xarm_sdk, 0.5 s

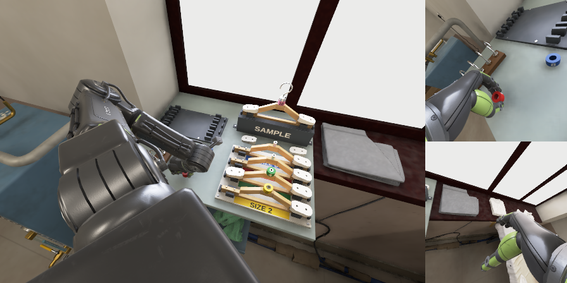R 579 -113 399, 0 0 -100, 100 0 0, 96, tips 15 -12 123, 21 106 124, 4 106 125, -13 107 122, -28 104 102. L 218 449 23, 1 0 -100, 25 -97 0, 19, tips 15 -30 124, 24 -63 125, 6 -65 125, -10 -41 57, -21 -40 52. Base. Head 54 48. Camera 69 66 640, 39 54 -74, 81 -59 0
right.set_servo_cartesian([578.8, -113.0, 398.9, -179.9, 0.1, 90.0])
right.set_gripper_position(850)
right.move_thumb(14.9, -12.0, 123.1)
right.move_index(21.1, 105.6, 124.2)
right.move_middle(3.9, 106.3, 125.3)
right.move_ring(-12.5, 106.7, 121.6)
right.move_little(-28.2, 104.4, 102.2)
left.set_servo_cartesian([218.3, 448.8, 23.0, 180.0, -0.6, 14.3])
left.set_gripper_position(171)
left.move_thumb(14.8, -29.6, 124.1)
left.move_index(23.9, -63.1, 125.2)
left.move_middle(6.2, -64.7, 125.1)
left.move_ring(-9.7, -41.2, 57.4)
left.move_little(-21.3, -40.3, 52.0)
base.move(0.0, 0.0, 0.0)
head.move(54.1, 47.8)

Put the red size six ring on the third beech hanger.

right.set_servo_cartesian([578.9, -113.1, 398.8, -179.8, 0.1, 90.0])
left.set_servo_cartesian([314.1, 385.9, 81.2, 180.4, -6.7, -10.9])
left.set_gripper_position(42)
left.move_thumb(14.7, -39.6, 122.1)
left.move_index(23.0, -59.2, 124.5)
left.move_middle(6.5, -59.8, 123.2)
left.move_ring(-10.6, -43.7, 55.4)
left.move_little(-21.6, -42.2, 51.0)
base.move(0.2, 0.0, 0.0)
